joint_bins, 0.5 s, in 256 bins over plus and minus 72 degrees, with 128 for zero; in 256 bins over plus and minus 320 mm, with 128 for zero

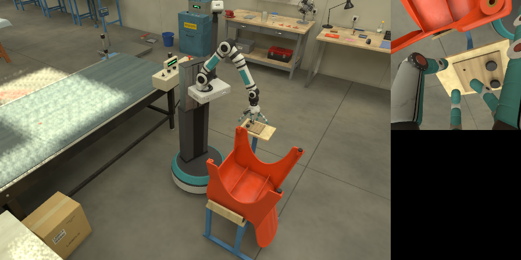R joints -21 25 121 0 25 -104, 508 172 531, 14 5 -99, -57 82 -4, 52, tips 0 -34 146, 113 -37 129, 20 27 146, -20 28 146, -112 -36 129. Torso joints 805. Base. Camera 1657 -1266 1840, -63 46 -62, 59 81 0

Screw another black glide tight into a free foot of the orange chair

113 128 136 127 133 113 84 128 128 128 128 128 128 128 128 128 128 128 128 128 128 128 128 128 128 128
